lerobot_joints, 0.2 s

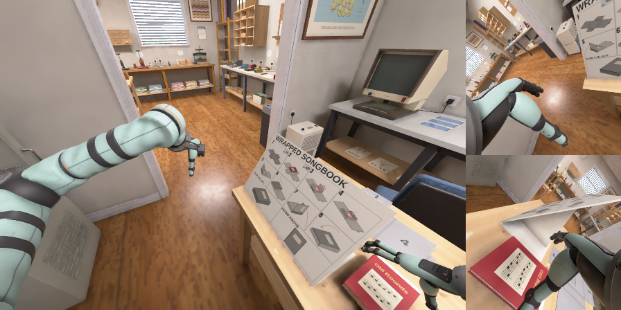R joints -20 65 22 134 98 -72 9, 334 -346 104, 2 3 -100, 81 58 4, 81, tips 13 -31 89, 18 110 90, 3 111 91. L joints 74 62 -43 114 96 -111 97, 529 189 258, 0 0 -100, -100 0 0, 81, tips 13 10 103, 18 -89 104, 3 -89 105. Torso joints 233. Base. Camera 156 12 574, 80 12 -59, 14 -99 -2
{"right_j1.pos": -19.6, "right_j2.pos": 65.1, "right_j3.pos": 21.8, "right_j4.pos": 133.5, "right_j5.pos": 97.7, "right_j6.pos": -71.6, "right_j7.pos": 9.0, "right_grip.pos": 100, "right_thumb_x.pos": 12.6, "right_thumb_y.pos": -31.0, "right_thumb_z.pos": 88.8, "right_index_x.pos": 17.8, "right_index_y.pos": 110.3, "right_index_z.pos": 89.8, "right_middle_x.pos": 3.3, "right_middle_y.pos": 111.0, "right_middle_z.pos": 90.6, "left_j1.pos": 73.6, "left_j2.pos": 62.3, "left_j3.pos": -42.8, "left_j4.pos": 114.1, "left_j5.pos": 96.1, "left_j6.pos": -111.1, "left_j7.pos": 96.8, "left_grip.pos": 100, "left_thumb_x.pos": 12.7, "left_thumb_y.pos": 10.3, "left_thumb_z.pos": 103.3, "left_index_x.pos": 17.8, "left_index_y.pos": -89.0, "left_index_z.pos": 104.3, "left_middle_x.pos": 3.5, "left_middle_y.pos": -89.5, "left_middle_z.pos": 105.3, "t1.pos": 233.5, "forward.pos": 0.0, "left.pos": 0.0, "turn_left.pos": 0.0}

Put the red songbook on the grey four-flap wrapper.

{"right_j1.pos": -19.3, "right_j2.pos": 62.8, "right_j3.pos": 20.0, "right_j4.pos": 133.0, "right_j5.pos": 95.3, "right_j6.pos": -71.7, "right_j7.pos": 8.0, "right_grip.pos": 100, "right_thumb_x.pos": 12.6, "right_thumb_y.pos": -31.2, "right_thumb_z.pos": 88.6, "right_index_x.pos": 17.7, "right_index_y.pos": 110.1, "right_index_z.pos": 90.5, "right_middle_x.pos": 3.3, "right_middle_y.pos": 110.8, "right_middle_z.pos": 91.0, "left_j1.pos": 73.5, "left_j2.pos": 62.3, "left_j3.pos": -42.8, "left_j4.pos": 114.1, "left_j5.pos": 96.0, "left_j6.pos": -111.0, "left_j7.pos": 96.8, "left_grip.pos": 100, "left_thumb_x.pos": 12.7, "left_thumb_y.pos": 10.3, "left_thumb_z.pos": 103.3, "left_index_x.pos": 17.8, "left_index_y.pos": -89.0, "left_index_z.pos": 104.3, "left_middle_x.pos": 3.5, "left_middle_y.pos": -89.5, "left_middle_z.pos": 105.3, "t1.pos": 234.0, "forward.pos": 0.0, "left.pos": 0.0, "turn_left.pos": 0.0}
